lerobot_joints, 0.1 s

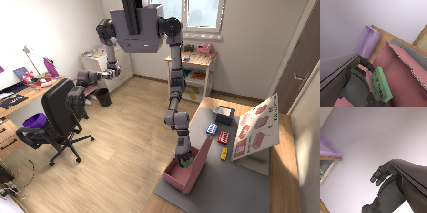R joints -15 13 132 9 -51 5, 459 -290 310, 47 4 -88, 88 8 47, 54, tips 15 12 125, 24 81 125, 5 81 125, -14 81 122, -35 82 110. L joints 9 6 78 -8 -41 -20, 563 373 118, 18 44 -88, -96 28 -5, 46, tips 14 -6 124, 24 -89 126, 5 -45 62, -12 -43 55, -28 -40 51. Torso joints 711. Base. Camera 1017 403 865, -74 -24 -63, -24 97 -8
{"right_j1.pos": -15.3, "right_j2.pos": 13.1, "right_j3.pos": 131.9, "right_j4.pos": 8.6, "right_j5.pos": -50.9, "right_j6.pos": 5.3, "right_grip.pos": 56, "right_thumb_x.pos": 15.0, "right_thumb_y.pos": 11.7, "right_thumb_z.pos": 124.8, "right_index_x.pos": 23.6, "right_index_y.pos": 80.8, "right_index_z.pos": 125.4, "right_middle_x.pos": 5.0, "right_middle_y.pos": 81.0, "right_middle_z.pos": 125.4, "right_ring_x.pos": -13.8, "right_ring_y.pos": 81.2, "right_ring_z.pos": 121.6, "right_little_x.pos": -35.3, "right_little_y.pos": 81.8, "right_little_z.pos": 109.5, "left_j1.pos": 9.5, "left_j2.pos": 6.1, "left_j3.pos": 77.8, "left_j4.pos": -8.3, "left_j5.pos": -41.3, "left_j6.pos": -19.8, "left_grip.pos": 48, "left_thumb_x.pos": 14.4, "left_thumb_y.pos": -6.3, "left_thumb_z.pos": 124.3, "left_index_x.pos": 24.3, "left_index_y.pos": -89.1, "left_index_z.pos": 125.5, "left_middle_x.pos": 5.0, "left_middle_y.pos": -45.2, "left_middle_z.pos": 62.3, "left_ring_x.pos": -11.8, "left_ring_y.pos": -42.8, "left_ring_z.pos": 55.5, "left_little_x.pos": -27.8, "left_little_y.pos": -40.2, "left_little_z.pos": 50.9, "t1.pos": 710.6, "forward.pos": 0.0, "left.pos": 0.0, "turn_left.pos": 0.0}

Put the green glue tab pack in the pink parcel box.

{"right_j1.pos": -15.2, "right_j2.pos": 13.2, "right_j3.pos": 131.9, "right_j4.pos": 8.6, "right_j5.pos": -50.9, "right_j6.pos": 5.3, "right_grip.pos": 57, "right_thumb_x.pos": 15.1, "right_thumb_y.pos": 11.0, "right_thumb_z.pos": 124.8, "right_index_x.pos": 23.5, "right_index_y.pos": 81.0, "right_index_z.pos": 125.4, "right_middle_x.pos": 5.0, "right_middle_y.pos": 81.1, "right_middle_z.pos": 125.3, "right_ring_x.pos": -13.9, "right_ring_y.pos": 81.4, "right_ring_z.pos": 121.6, "right_little_x.pos": -35.4, "right_little_y.pos": 81.3, "right_little_z.pos": 109.5, "left_j1.pos": 10.1, "left_j2.pos": 5.7, "left_j3.pos": 71.3, "left_j4.pos": -10.2, "left_j5.pos": -35.6, "left_j6.pos": -17.9, "left_grip.pos": 32, "left_thumb_x.pos": 16.8, "left_thumb_y.pos": -25.1, "left_thumb_z.pos": 123.4, "left_index_x.pos": 23.4, "left_index_y.pos": -70.7, "left_index_z.pos": 124.5, "left_middle_x.pos": 5.0, "left_middle_y.pos": -44.4, "left_middle_z.pos": 62.8, "left_ring_x.pos": -11.6, "left_ring_y.pos": -42.0, "left_ring_z.pos": 56.0, "left_little_x.pos": -27.6, "left_little_y.pos": -40.3, "left_little_z.pos": 50.9, "t1.pos": 710.5, "forward.pos": 0.1, "left.pos": -0.1, "turn_left.pos": 0.0}
